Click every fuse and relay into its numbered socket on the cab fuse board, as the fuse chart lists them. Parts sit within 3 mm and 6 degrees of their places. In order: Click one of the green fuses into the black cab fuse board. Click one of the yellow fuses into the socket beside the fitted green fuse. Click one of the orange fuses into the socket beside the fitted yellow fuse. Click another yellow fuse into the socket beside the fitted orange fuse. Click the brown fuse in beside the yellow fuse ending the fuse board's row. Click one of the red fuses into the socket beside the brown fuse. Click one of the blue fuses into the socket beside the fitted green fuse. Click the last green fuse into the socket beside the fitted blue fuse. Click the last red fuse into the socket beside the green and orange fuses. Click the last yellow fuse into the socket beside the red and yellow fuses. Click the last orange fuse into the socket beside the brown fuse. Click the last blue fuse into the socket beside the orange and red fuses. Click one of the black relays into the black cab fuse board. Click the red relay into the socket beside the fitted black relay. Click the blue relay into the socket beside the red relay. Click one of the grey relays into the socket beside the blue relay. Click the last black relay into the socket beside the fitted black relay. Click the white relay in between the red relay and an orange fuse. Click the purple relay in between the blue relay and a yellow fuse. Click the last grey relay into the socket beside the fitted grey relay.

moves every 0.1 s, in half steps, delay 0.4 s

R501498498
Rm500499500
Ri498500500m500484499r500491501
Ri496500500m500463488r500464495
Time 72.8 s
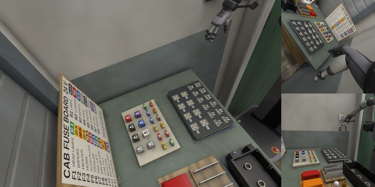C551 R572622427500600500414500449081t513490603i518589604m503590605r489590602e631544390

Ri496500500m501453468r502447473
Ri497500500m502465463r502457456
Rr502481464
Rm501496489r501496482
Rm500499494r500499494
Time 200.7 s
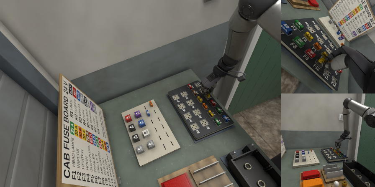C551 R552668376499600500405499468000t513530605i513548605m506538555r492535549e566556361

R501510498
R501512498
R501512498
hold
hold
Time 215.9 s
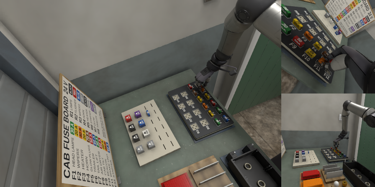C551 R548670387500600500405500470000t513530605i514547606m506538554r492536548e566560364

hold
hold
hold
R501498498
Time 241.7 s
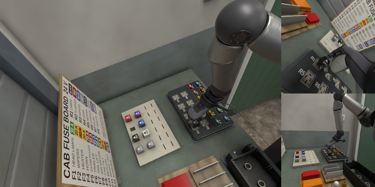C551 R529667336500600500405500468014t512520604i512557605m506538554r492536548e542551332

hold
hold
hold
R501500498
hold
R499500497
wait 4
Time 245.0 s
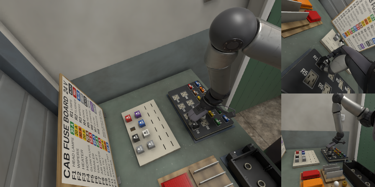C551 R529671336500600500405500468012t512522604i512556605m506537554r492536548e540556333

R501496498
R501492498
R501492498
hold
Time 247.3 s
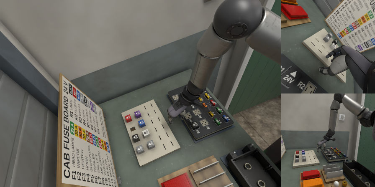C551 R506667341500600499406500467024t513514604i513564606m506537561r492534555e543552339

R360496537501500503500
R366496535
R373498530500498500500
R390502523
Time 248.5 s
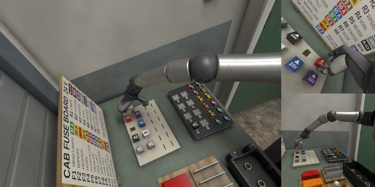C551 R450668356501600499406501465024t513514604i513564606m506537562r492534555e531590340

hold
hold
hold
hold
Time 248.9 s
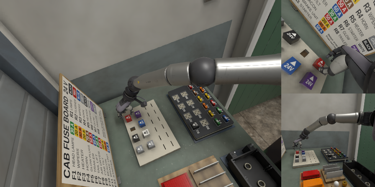C551 R448669356500600499406500465024t513514604i513564606m506537562r492534555e531593341

R504496500
hold
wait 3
R503508499502498501500
R503518499
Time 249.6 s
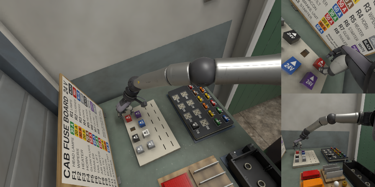C551 R448669356500600499406500465024t513514604i513564606m506537562r492534555e531593341

R503526499
R503528499t500504500i500495500
R503524499t500505500
R504518497t500505500i500495500
Rt500504500i500494500
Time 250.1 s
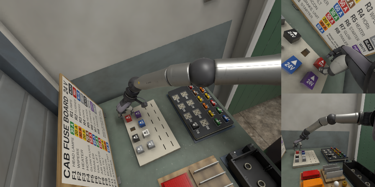C551 R448671356500600500407500464024t513514604i513564606m506537562r492534555e531594341

Rt500504500
Rt500499500i500499500
R503500499t500504499i500495498m500500499r500500499
Rt501507499i501492498m500500497r500500497
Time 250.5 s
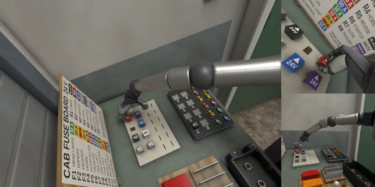C551 R448675356500600500407500464017t513519604i513559606m506537562r492534555e531598341

hold
R503498499t501507499m500500497
Rm500500497r500500498
Rr500500498
Rm500500497r500500498
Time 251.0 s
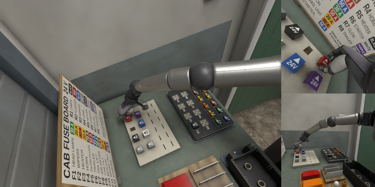C551 R448675356500600500407500464015t513519604i513556605m506537561r492534554e531599342

hold
Rm500500498r500501498
hold
R503492499
R503484499
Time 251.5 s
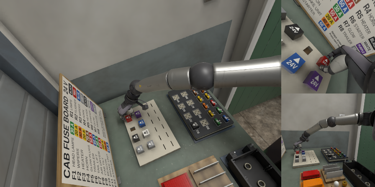C551 R448675356500600500407500464014t513520605i513556605m506537556r492534551e531599342

R503472499
R504460497
R513446498
R524434497
R549436497e509382496
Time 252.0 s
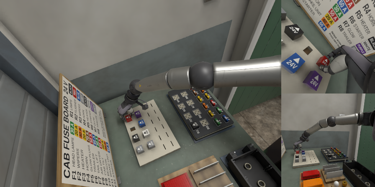C551 R448674356500600500407500464014t513520605i513556605m506537555r492535549e531599341

R580446495500502500500
R611464491
R634480490
R647492488
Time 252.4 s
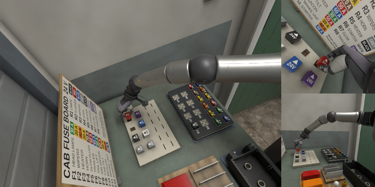C551 R450666356500600500407500464014t513520605i513556605m506537555r492535549e531590340

R654498487499502497500
R655500485e578422587
R657500486e573434571
R656500483e558442535
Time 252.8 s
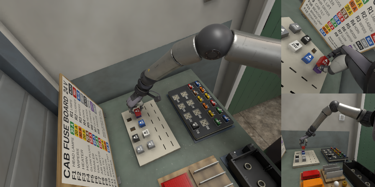C551 R466661356499600500406499465014t513520605i513556605m506537555r492535549e535568342

R655502485501502498500
R650502487
R642506492
R623514495
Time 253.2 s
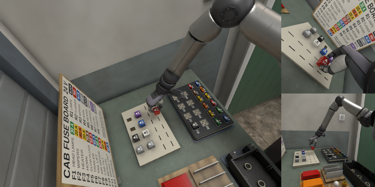C551 R490660354499600500406499466014t513520605i513556605m506537555r492535549e547554354

R599524496501502498500
R567532497t500507498r500501499
R538532497
R517526498
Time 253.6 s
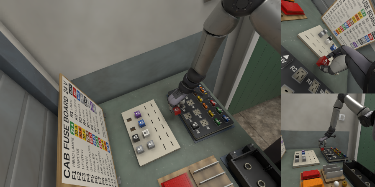C551 R513661352499600500406499467014t513520605i513556605m506537555r492535549e552547352

hold
R504508497
hold
R501502498
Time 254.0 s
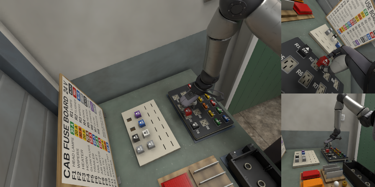C551 R524666352500600500405500468014t513520604i513556605m506537555r492536548e550549352

hold
hold
hold
hold
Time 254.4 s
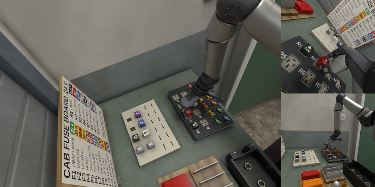C551 R524667352500600500405500468014t513520604i513556605m506537555r492536548e549550352

hold
hold
R499498497
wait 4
R501502498500502500500
R501504498
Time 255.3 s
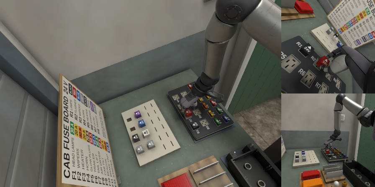C551 R524668351500600500405500468014t513520604i513556605m506537555r492536548e548551353

R501508498
R501510498500502500500
R501512498
R501512498
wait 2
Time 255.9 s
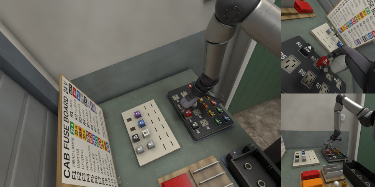C551 R524668351500600500405500468014t513520604i513556605m506537555r492536548e548551353

hold
hold
R502502501t501514497i502485496r500499501
R502504501t502525492i504475490
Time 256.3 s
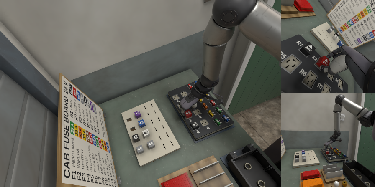C551 R524670351500600500405500469014t513520604i513556605m506537555r492536548e547553353

R503510499t503532487i505469485r499500500
R503518499m500501499r500501499
R503522499t503532486i506469484
R503526499500500500500t504532487i506468484m500501498r500500499
R500524500r500500499
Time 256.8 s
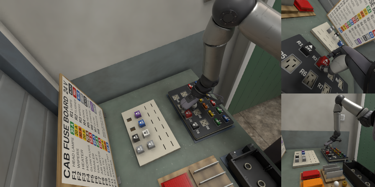C551 R524670352500600500405500469013t513521604i512555605m506537555r492535549e547553353

R500520500
R500506500
R502496501
R500492500
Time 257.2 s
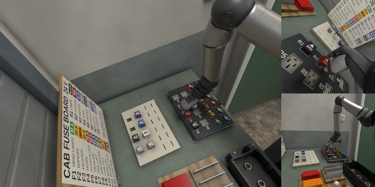C551 R524672351500600500405500469013t512522604i513555605m506538553r492536548e546555354

hold
R501492498
hold
hold
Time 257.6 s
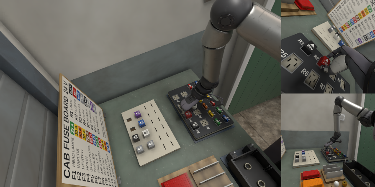C551 R524673351500600500405500469013t512521604i513555605m506538553r492536547e546556354

hold
R503496499t502517495i503483494
Rt500501500i500500501
R503490499t500499500i500501500
R501480498t500498500i500502500
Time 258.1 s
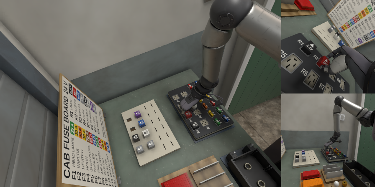C551 R524672351500600500405500469013t512521604i513555605m506538552r492536547e546555354

R496472498t500497499i500503499
R488468498t500494500i500506500m500499502r500499502
R466474496i500506500m500499505r500499504
R443482492500498500500t501497500r500499504
R414490491t501500500m499500505r500499505
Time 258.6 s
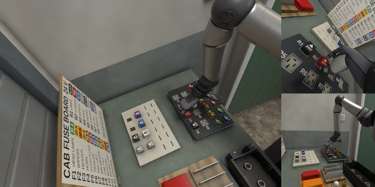C551 R524671352500600500405500469017t512518604i513558606m506538552r492536547e546554353

R393494488m499500505r500499504
R378496487500498500500r500499504
R369496487500496500500m500500503
R365498485
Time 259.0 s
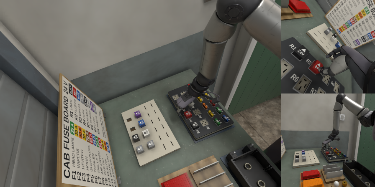C551 R518667351500600500405500468025t512513604i513564605m506537557r492535551e548550352

R364496487499496502500
R369496491501498503500e479560527
R373494496e459550471
R389498495
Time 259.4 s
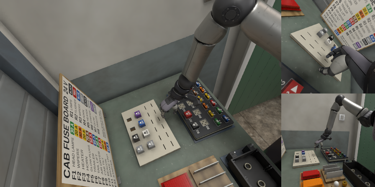C551 R499667349501600500406501467024t513514604i513564605m505537562r492534555e547553353

R406502489502498501500
R432508487
R455510492
R476510494
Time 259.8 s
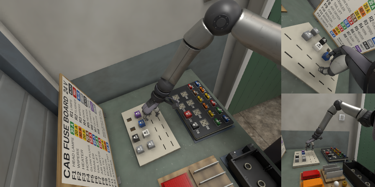C551 R478666348500600500406500466024t513514604i513564605m505537562r492534555e544562358

R490506497
hold
hold
hold
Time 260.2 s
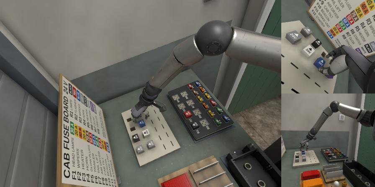C551 R467668347500600500406500465024t513514604i513564605m505537562r492534555e536568346

R503510499
R500520500
R500530500
R500530500t500504500i500496500
R501524498t500505500i500495500
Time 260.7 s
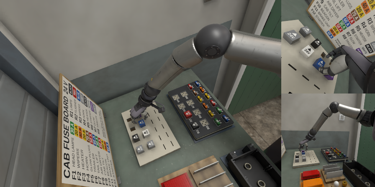C551 R466669346500600500406500465024t513514604i513564605m505537562r492534555e535570345

R504518497i500495500
Rt500504500i500495500
R503504499t500504500i500495500
Ri500494500
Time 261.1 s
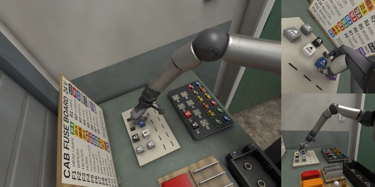C551 R466672347500600500406500465024t513514604i513564605m505537562r492534555e534573345

Rt500501500i500497499
Rt500506499i500493498m500500498r500500498
Rm500500497
Rt500508498i501492498r500500497
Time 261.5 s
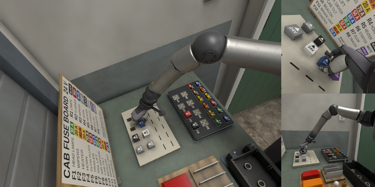C551 R466675346500600500406500465015t513520604i513558606m505537562r492534555e534575346

Rm500500497
Rr500500498
Rm500500497r500500498
hold
Rm500500497r500500498
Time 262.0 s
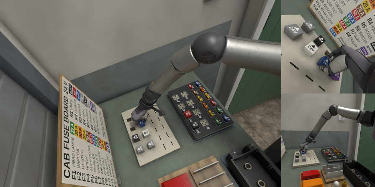C551 R466675346500600500406500465014t513520604i513556605m505537559r492534553e534575346

hold
R501492498
R501486498r500501499
R501476498
R503468499
R508452502e512462502
R516438504r500501499
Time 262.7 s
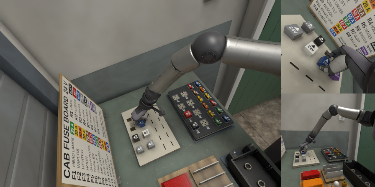C551 R466675346500600500406500465014t513520604i513556605m505537555r492534550e534575346

R536436513
R559442520
R587460533500502500500
R608476539e577448602
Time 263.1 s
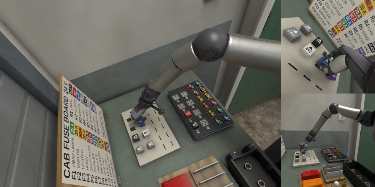C551 R466671347500600500406500465014t513520604i513556605m505537555r492535549e535571345

R624490543e594464625
R632498541498502499500e590468603
R636502538e566462551
R635502540499502497500e546456511
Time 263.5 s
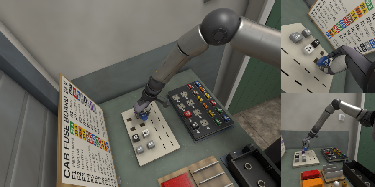C551 R471663349500600500406500465014t513520604i513556605m505537555r492536548e541561350

R630504542501502498500e526456485
R621506542e513468480
R602516538
R581526532500502500500
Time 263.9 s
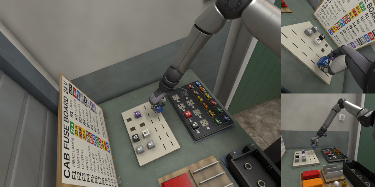C551 R493661357499600499406499466014t513520604i513556605m505537555r492536548e555555366

R553532519
R529532509
R512524502
R504516500
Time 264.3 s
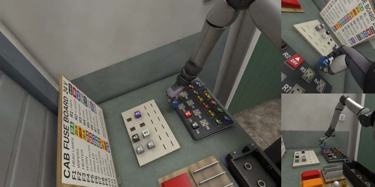C551 R512662364500600500406500467014t513520604i513556605m505537555r492536548e558549364

hold
R501502498
R501500498
hold
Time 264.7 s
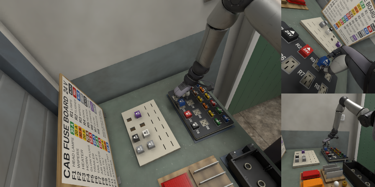C551 R519667366500600499405500468014t512520604i513556605m505537555r492536548e557552366

hold
R501502498500502500500
R503504499
R503508499
R501510498
R501512498
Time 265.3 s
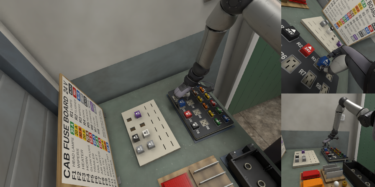C551 R519668366500600499405500468014t512520604i513556605m505537555r492536548e556553367

R501512498
R501508498
hold
hold
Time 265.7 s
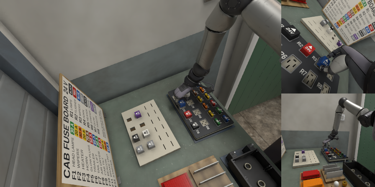C551 R519669367500600499405500468014t512520604i513556605m505537555r492536548e556554367

hold
Rt502515496i502485496r500500501
R501504498t503526491i504475490
R501512498t504533486i506469485r499500500
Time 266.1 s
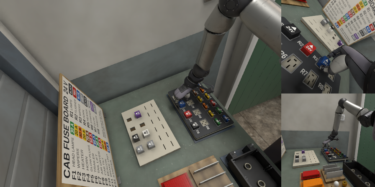C551 R519671367500600499405499468014t512520604i513556605m505537555r492536548e555555368

R501518498m500501499r500500499
R503524499t504532487
R503526499501502498500t504531487m500500499r500501499
R500526500i506469485m500500499
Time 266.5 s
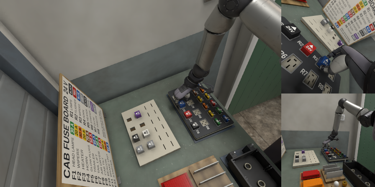C551 R519671367500600499405499468013t513521604i514556605m505537555r492536549e555555368

R500520500
R501506498
R503498499
R501494498
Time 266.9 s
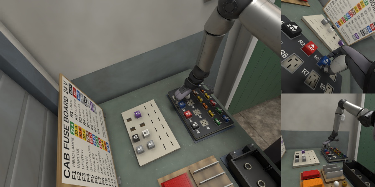C551 R519673366499600499405499469012t513522604i512556605m505538553r491536548e555557369

R501494498
R501494498
hold
hold
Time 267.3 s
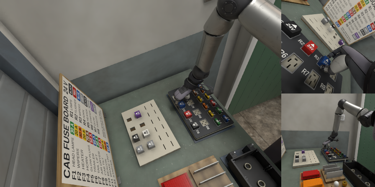C551 R519673367500600500405500469013t513522604i513555605m505538553r491537547e554557368

hold
R501498498t501517495i502483494
Rt500501500i500499500
R503488499t500499500i500501500
R501478498t500498500i500503500
R498470492t500497500i500503500
R489466483t500494500i500506500m500499502r500499502
R474472464t500495500m500499506r500498505
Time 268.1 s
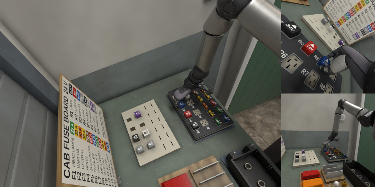C551 R519672367500600500405500469015t513520604i512557605m505538553r491537547e555557368

R458480443500498500500t500497500m500498506r500498506
R440490421m500500506r500499505
R425494403t500501500m500500504
R415496391500498500500r500500502
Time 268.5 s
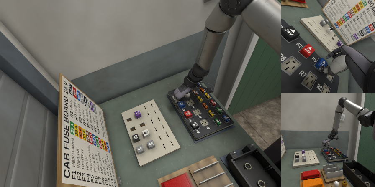C551 R518668365500600500405500469022t512515604i512562605m505537554r491536548e555553366

R412498385
R412498381500496500500m500500501
R412500381
R410498380
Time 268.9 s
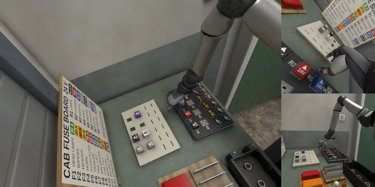C551 R510666356500600500405500468024t512514604i512564605m505536561r491534554e552552360

R412500381499498502500
R410498380499498502500
R412498381
R413498383499498502500
